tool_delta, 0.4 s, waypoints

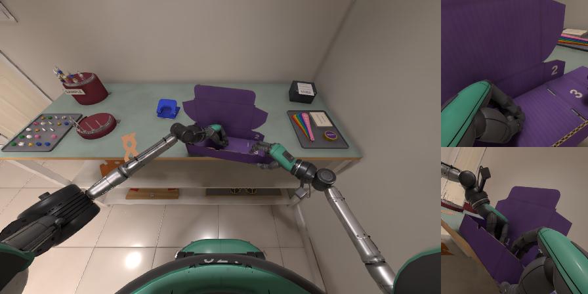R 139 480 318, -62 70 35, -40 -67 63, 46, tips 15 16 124, 24 77 125, 6 78 125, -10 40 66, -22 39 60. L 18 504 409, 49 87 -8, -37 12 -92, 0, tips 16 -42 124, 24 -51 126, 6 -48 122, -10 -41 60, -21 -40 55. Base. Head 0 46. Camera 1302, 0 79 61, 100 0 0

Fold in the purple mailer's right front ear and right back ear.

R497501500500500500499t500500500i500500500m501500499r499500500l500499500 L491506512498499499500t500496499i499502499m500499503r500500500l501500500 B500500500 E500500
